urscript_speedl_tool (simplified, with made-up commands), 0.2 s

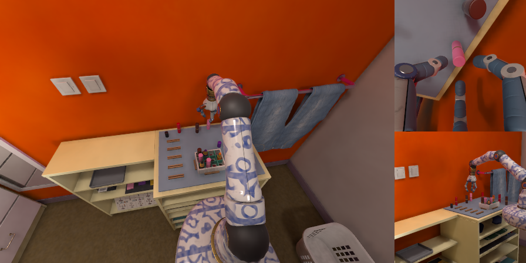R 74 596 684, -2 99 12, -17 -12 98, 43, tips 0 -29 147, 26 15 147, -26 15 147. Base. Camera 1551, 0 73 68, 100 0 0

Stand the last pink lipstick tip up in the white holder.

speedl(in_tool([0.000, -0.004, 0.042, 0.00, 0.00, 0.00]), a=5)
rq_move(195)
set_thumb([0.000, 0.024, 0.000])
set_index([-0.030, -0.016, -0.005])
set_middle([0.023, -0.015, 0.000])
set_base([0.000, 0.000, 0.00])
